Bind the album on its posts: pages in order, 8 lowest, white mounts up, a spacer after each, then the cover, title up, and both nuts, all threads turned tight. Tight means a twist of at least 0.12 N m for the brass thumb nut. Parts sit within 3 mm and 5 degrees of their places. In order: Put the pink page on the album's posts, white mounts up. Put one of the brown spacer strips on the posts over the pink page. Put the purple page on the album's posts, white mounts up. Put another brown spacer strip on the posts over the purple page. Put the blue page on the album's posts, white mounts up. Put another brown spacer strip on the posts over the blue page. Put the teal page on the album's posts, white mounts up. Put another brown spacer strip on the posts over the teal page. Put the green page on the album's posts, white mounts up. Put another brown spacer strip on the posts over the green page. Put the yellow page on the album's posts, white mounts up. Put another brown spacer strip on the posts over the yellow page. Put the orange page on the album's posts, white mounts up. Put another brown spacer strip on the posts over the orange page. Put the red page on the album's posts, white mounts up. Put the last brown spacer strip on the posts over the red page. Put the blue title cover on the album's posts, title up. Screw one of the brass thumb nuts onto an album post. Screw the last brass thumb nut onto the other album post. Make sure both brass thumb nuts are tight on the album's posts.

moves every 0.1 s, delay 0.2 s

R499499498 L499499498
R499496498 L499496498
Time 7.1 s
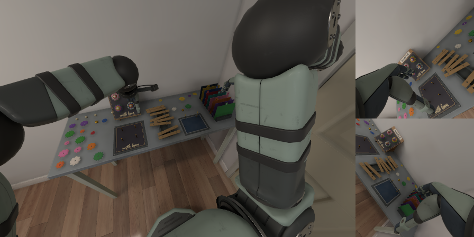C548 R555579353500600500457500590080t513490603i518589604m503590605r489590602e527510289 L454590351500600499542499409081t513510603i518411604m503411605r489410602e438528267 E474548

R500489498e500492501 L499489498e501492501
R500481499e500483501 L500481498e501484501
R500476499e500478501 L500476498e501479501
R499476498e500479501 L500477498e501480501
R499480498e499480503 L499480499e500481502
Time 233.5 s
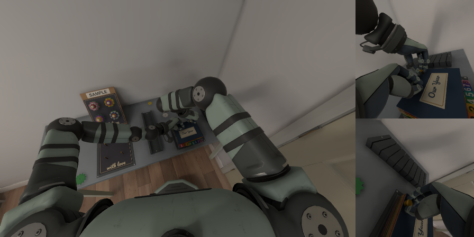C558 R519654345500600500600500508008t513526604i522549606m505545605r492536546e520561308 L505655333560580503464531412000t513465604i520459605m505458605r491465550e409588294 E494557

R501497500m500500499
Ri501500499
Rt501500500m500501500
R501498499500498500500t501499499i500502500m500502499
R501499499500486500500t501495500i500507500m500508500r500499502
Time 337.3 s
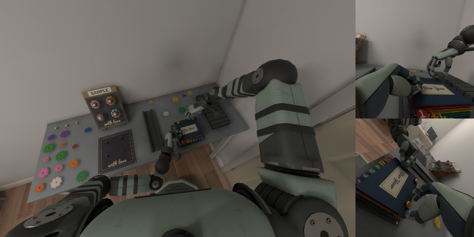C558 R522651350501600501401501489030t510519604i521561605m505564605r492534551e560551312 L502654324573537557550528418000t512465604i520459605m505458605r491465550e420636257 E494557

R534460510t501489500i500510500m500510500e525484489 L487479493t500521500i499481500m500479500
R541464513t501489500i500511500m500511500 L483481491i499487498
R544469514t500491500i500509500m500509500 L480484490i499493499
R538477512m500505500 L478486490
R528485508m500501500 L478487489
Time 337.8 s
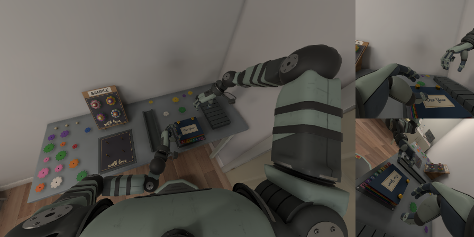C558 R536632355501600501401501489051t513508604i520570605m505573605r492534555e569540307 L497644322573537557550528418042t512488605i520435606m505433606r491467555e414634257 E494557

R514492504m500499500 L477488488e478490489
R505497500500500500500 L476490488e477489487
Rm500499500 L480492490
L486494493
L493497496
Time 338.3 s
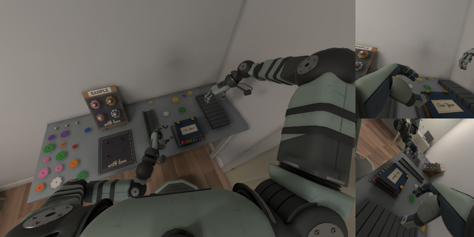C558 R548625358501600501401501489061t512503604i520576605m505577605r492534555e576541304 L485637317573537557550528418046t512490605i520432606m505431606r491467556e403628252 E494557

L497499498
hold
hold
R499499499
hold
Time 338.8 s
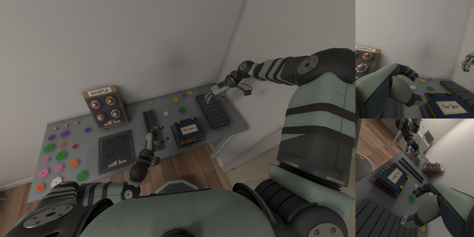C558 R548625358501600501401501489061t512503604i520576605m505577605r492534555e576541304 L481636315573537557550528418046t512490605i520432606m505431606r491467556e399626251 E494557

hold
L499500498
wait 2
L500499499
hold
R498500499500498500500t500505500i500494500m500496500 L502499501501500502500t500496500i500503500m500504500
R494500498500494500500t500509500i500491500m500493500 L504500503501501506500t500494500i500505500m500506500
R489501498500490500500t500512500i500489500m500490500 L507501506502502511500i500505500
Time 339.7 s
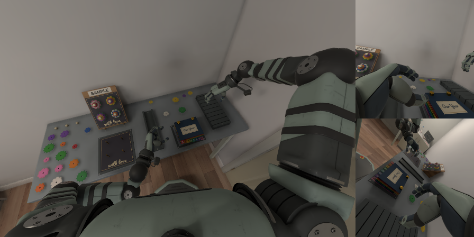C558 R548625359501600501401501489060t512503604i520576605m505576605r492534555e576541304 L481636315573537557550528418046t512490605i520432606m505432606r491467556e399626251 E494557

R484502498500486501500t500512500i500489500m500489500 L510501508503502515500t500495500i500506500m500506500
R482503498500483501500t500509500i500495500m500489500 L512501510504502518500t500496500i500506500m500506500
R481503498500482500500t500503500i500496500m500495500 L513502511504502519500t500496500i500506500m500506500
R481502498500482500500t500502500i500497500m500496500 L513502511503502519500t500495500i500506500m500506500
R482503497500482500500i500499500m500499500 L512502510503503519500t500495500i500506500m500506500
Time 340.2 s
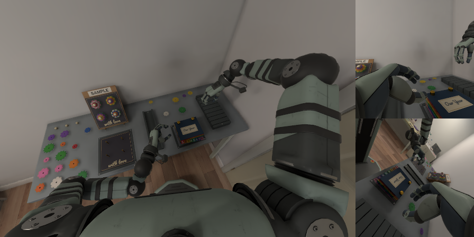C558 R541626358500600500406500467031t512518604i520562605m505562605r492534555e573545308 L486637319564551557538543418030t512483605i520441606m505441606r491467556e403628255 E494557

R482503497501482500500t501506499i500497500m500496499r500500499 L512501510503503519500t500495500i500506500m500506500e515504512
R481503497501482500500t500501500i500499500m500499500r500499500 L513502510503502518500t500495500i500506500m500506500
R481502497500482500500t500503500m500498500r500500499 L513502510503502518500t500495500i500506500m500506500
R482503497500482500500t500498501m500501501r500500501 L513502510504503519500t500494500i500506500m500507500
R482504497500482500500m500501500 L513503510504503519500t500494499i500507499m500507499
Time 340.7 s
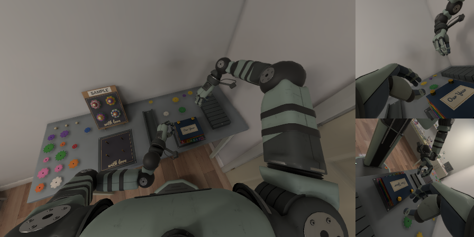C558 R532628358500600501422501438025t513521604i520559605m505558605r492534555e565553312 L492639325547567558518557420014t513476605i520449606m505450606r491467556e411630261 E494557

R481503497500482501500 L514503510504502519500t500494499i500506499
R481503496500482501500 L513503510503502519500t500495500
R482503496500483500500 L513503509503503519500i500502500
R482504496500483500500 L513503510503503519500t500496500m500501500
R482503496500483500500 L514504510503502518500i500499500e519484530
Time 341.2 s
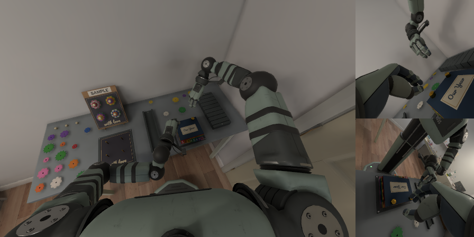C558 R522630357499600501446500416027t513519605i520559605m505559605r492534556e556562315 L499641331525576561492564423000t513468604i520458605m505458605r491467556e421631268 E494557

R483504496500482500500 L514504510504502518500t500495498i499502499m500503499r500500499e521467547
R483504496501482500500 L513504510504503519500t501490496i498505498m499506497r500500498e523460548
R482505496500482500500 L513505511503503519500m499505497r500500497e523466536
R482504495500482500500e472516496 L513506510503502519500t500497499i500502500m500502499e524472526
R482504493500482500500e473513494 L513506508504502519500r500500498e525476521
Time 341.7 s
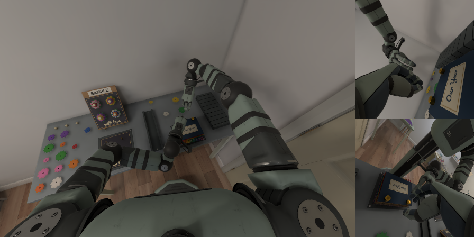C558 R513633356499600500475500403027t513519605i520559605m505559605r492534556e544571315 L505645337502576565467562429000t513465604i519458605m505459605r491466554e432620285 E494557

R483504493501482500500e474513493 L512506507504502519500r500499498e522479516
R483506493501482500500e473517491 L512507507503502519500e518483511
R484505493501482500500e473517490 L511508507503502518500i499502499e514487508
R485506491500482500500 L508510505502502515500e510492504
R486507489500482500500 L505511502501502512500e506498501
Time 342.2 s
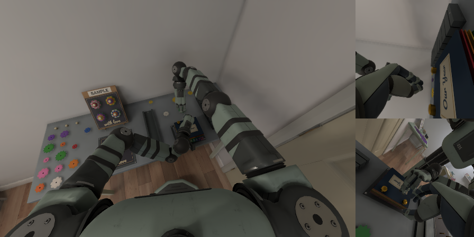C558 R503635354499600500508500400027t513519605i520559605m505559605r492534556e530578312 L511648342480568570444551434000t513465604i520459605m506459605r491466551e445608295 E494557

R490509487501482500500e489500496 L502510499501501507500e503501500
R496510485501482500500e497489501 L501510497e501502499
R501514484500484501500e501485502 L501509498e499503499
R505519481500487501500e501488502 L501508498e498503499
R506523481500491500500e500497500 L500507498e498502499
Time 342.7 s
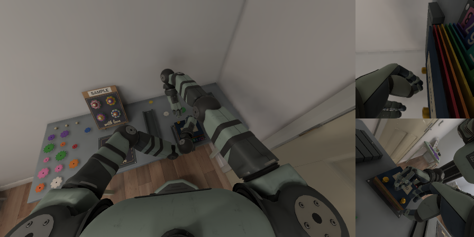C558 R498640350499600500539500408027t513519605i520559605m505559605r492534556e522581309 L513654344472563572436544437000t513466604i520459605m506459605r491465551e450606296 E494557

R505524485e500509499 L500505499e499500500
R502520490e501515498 L499505498
R501510496 Lt501494498i500503499m499503499
Lt501488496i499506498m499505497
Lt502485494i498508497m499507496r500499498
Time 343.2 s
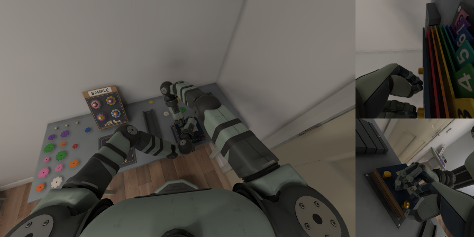C558 R500652343499600500549500413027t513519605i520559605m505559605r492534556e523580310 L513656344472563573436544437000t512465604i519458605m506459605r491465551e451605297 E494557

hold
Lr500499498
Lr500499498
R502499499
hold
Lr500500499
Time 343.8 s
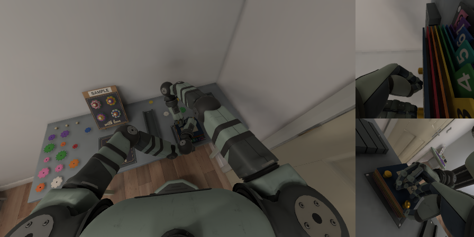C558 R500652344499600500549500413027t513519605i520559605m505559605r492534556e523581310 L513656344472563573436545437000t513463604i519459605m506460605r491464548e451605297 E494557

Lt501490496i499506497m499504497r500500498
Lt500499499i500502499m500501499
R501500500t500503499m500499500 Li500501499m499500500r500500501
R501503500t500506499i500496500m500495500 Lt500499499r500501503
R501506499t500505500 L500505499e498501500
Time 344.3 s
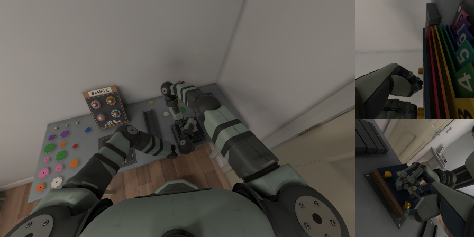C558 R500652344499600500549500413027t513519605i520559605m505559605r492534556e523580310 L513656344472563573436545437000t513464604i520458605m505459604r491464546e451605297 E494557

R501507499m500495500 L500506499i500502500r500501503e498499501
R501505500t500503500i500496500m500495500 L499507499e498499501
R501503500t500498500m500495500 Le498501500
Ri500496500m500495500
Ri500496500m500495500 L500507499t501492497i500504498m500504498r500500501
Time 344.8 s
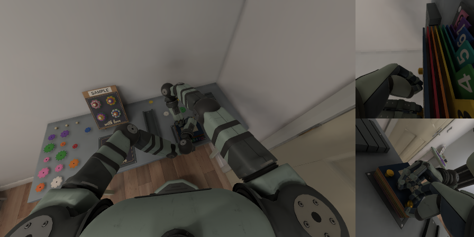C557 R500654344499600500549500413017t513524604i520554605m505553605r492534556e523583310 L513656345473563573436545437000t512465603i519459605m504459605r491465550e451604298 E494557

Ri500496500m500501500 Lt503480491i498510495m500509495
R500500500501505500500t500506499i499498500m500497499 Lt505469483i495516492m499515491r500500499
R500500500500512499500t502519494i498493497m500491495r500500498 Lt505471483i495516492m499514491r500500498
R501500500500522500500t503530487i497487494m499485492 Lt504476485i494515492
R501500500500530500500t504531485i497484492m499483490r500500497 Lt504481487m499506496r500499498
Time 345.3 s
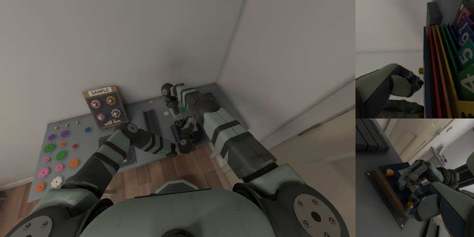C557 R500654344500600500547500412015t513523604i520551606m505550605r492534556e523583310 L513655345472563573437545437000t513458601i521460605m504463603r491465551e451603299 E494557

R501500500500534500500i498484493m499483491 Lm499505497r500499498
R500499500500533500500t508530486r500500498
R500499500500528500500t511529486r500500498 Lt504484490i496513494m499503498r500499498
R501499500500522500500r500500498 Lt503491495i498509496m500500499r500499498
R501499500500512500500 Lt502499500i500505498m500496501
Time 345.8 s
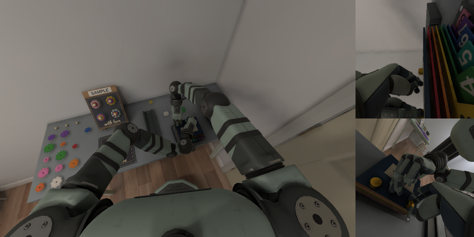C557 R500654344500600500499500400007t507529603i521548604m503548604r492534552e530578313 L513656345472563573437545437000t513454600i519460605m504468600r491464548e451603299 E494557

R500499500500504500500t513528486r500500498 Lt501507504i501500500m500492504r500499498
Lt500508504i500498501m500492504r500501501
Rt514529486r500501498 Lr500501503
Lt500507502m500492504r500502505
Lr500502505
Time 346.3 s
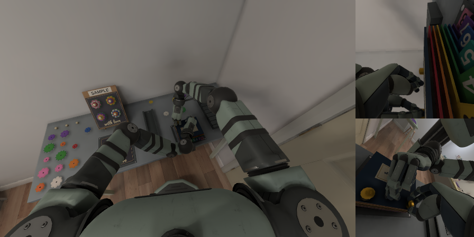C557 R500654344500600500478500402006t507529603i522547604m504549605r492534550e534575314 L513655345472563573437545437000t513457602i521460605m504465600r491463545e451603299 E494557

Rt515529485i495486493r500501498 Li502499501m499493504
Lt499506501
R501499499500502500500t516535478i494482490m500480488r500501499 Lm499493504
R501499499500506500500t516537475i494480489m500479487
R501499500500510500500t516538475
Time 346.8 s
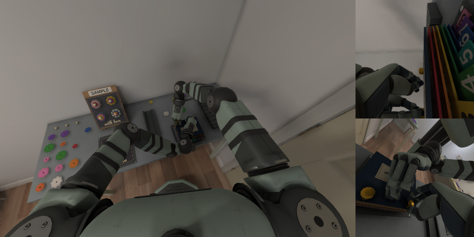C557 R501654344500600500479500402006t508529603i522548604m504548605r492536547e534575314 L513655345473563573437545437000t513457602i521460605m504465600r491466551e451603299 E494557

R501499500500515500500i494479488 Lt498507502i502498501r500499499
R501499500500518499500t517537475m499478486
R501499500500517499500 Lt498507501i503498501
R501500500500512500500
R501500500500506500500t519538474 Li503497501
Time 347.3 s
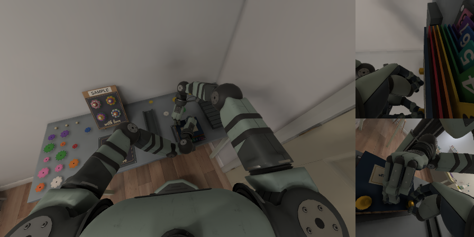C557 R500654344500600500460500408006t506529603i521548604m505549605r492536547e537572315 L513655345473563573437545437000t513458601i521460605m504465600r491465551e451603299 E494557

Lt497506502
Lt497506502
hold
Ri494478488
hold
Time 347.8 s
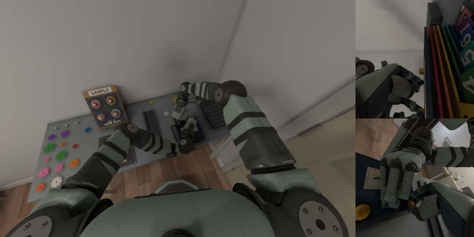C557 R501654344500600500451500413006t507530603i521548604m505549605r492536547e539570316 L513655345473563573437545437000t513459600i522459605m504466599r491465551e452603299 E494557

Lt497507502
hold
Rt519538474i494477487m499477485 Li502498500
Lt496506501
hold
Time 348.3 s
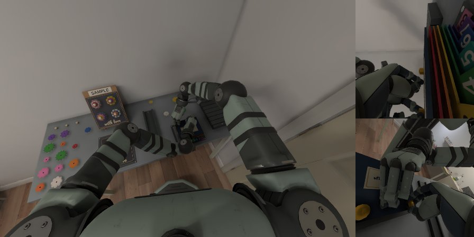C557 R501654344500600500451500413006t507529603i522548604m505549605r492536547e539570316 L513655345473563573437545437000t513459600i523458606m504466599r491465551e452603299 E494557

hold
R501500500500505500500 Lt496506502
R501500500500510500500
R501500501500517499500
R501500501500523499500
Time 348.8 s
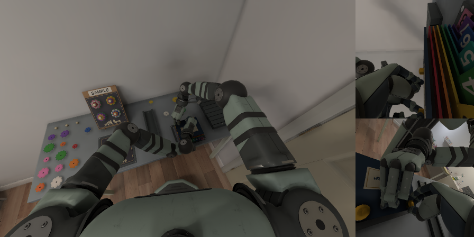C557 R501654344500600500450500414006t507529603i521548604m504549605r492536547e540569316 L513655345473563573437545437000t513460600i522458605m504466599r491465551e452603299 E494557

R502500501500523499500
R502500501501519500500
R502500501501512500500
Lt495506501
hold
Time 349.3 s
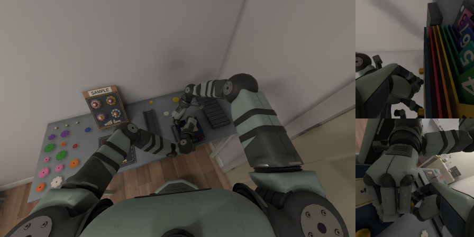C557 R500655344500600500425500434005t504530602i521547604m505548605r492536547e545563316 L513655345473563573437545437000t513460600i522458605m504466599r491465551e452603299 E494557

hold
R502499502t521536477i495480489m499479487
Rt511517494i497491496m499490495
R502498501t500499500i499500500m500501500
Ri499500500
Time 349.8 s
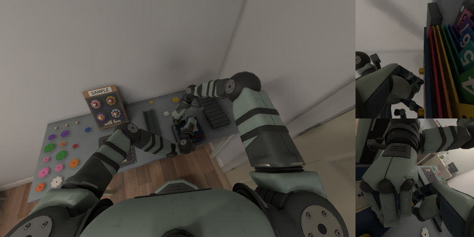C557 R500655344500600500422500438003t504531602i521547604m504547604r492536547e545562316 L513655345473563573437545437000t514460599i522458605m504466599r491465551e452603299 E494557

Rt501499500i500500499m501501500 Lt495506501
R501499501t501499500m501500499
Rt501498500i500500499m500501499 Le497501499
Rt502493501i500504500m500505500r500499501 L498507498
Rt506490502i500509500m500509500r500499504 L498502498t495506502
